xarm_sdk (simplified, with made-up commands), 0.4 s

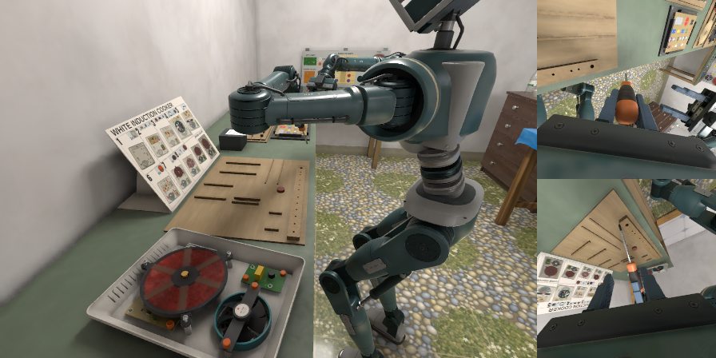R 444 -56 1022, -11 71 -70, -99 -16 -1, 46. L 413 76 1002, 17 -61 -78, 27 -73 63, 29. Base. Camera -173 859 1275, 61 -64 -47, -73 -68 -1
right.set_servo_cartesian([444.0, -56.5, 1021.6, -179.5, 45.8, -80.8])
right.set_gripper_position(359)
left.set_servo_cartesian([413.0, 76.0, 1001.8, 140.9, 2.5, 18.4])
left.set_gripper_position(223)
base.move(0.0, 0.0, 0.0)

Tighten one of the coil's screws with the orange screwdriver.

right.set_servo_cartesian([443.9, -56.3, 1022.1, -179.5, 45.8, -80.7])
left.set_servo_cartesian([377.5, 167.7, 1008.6, 145.3, 7.6, 34.6])
left.set_gripper_position(122)
